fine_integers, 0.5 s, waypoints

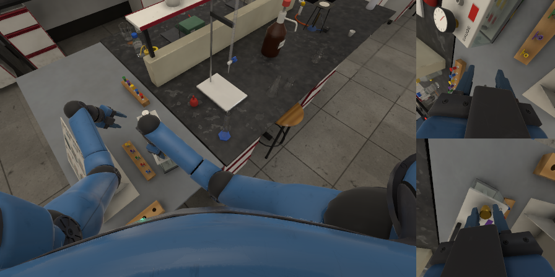R 429 176 172, 0 0 -100, -90 44 0, 33. L 624 409 163, 38 -30 -88, -68 55 -48, 50. Base. Camera 96 -4 885, 48 -3 -88, -6 -100 0
42853,17550,17215,-16680,26611,-8,3322,62421,40942,16311,-12272,25720,-6523,5039,0,0,0

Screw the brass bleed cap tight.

42805,17513,17240,-27696,14804,-1,3322,62417,40920,16321,-12270,25719,-6519,5039,-8,-5,-1
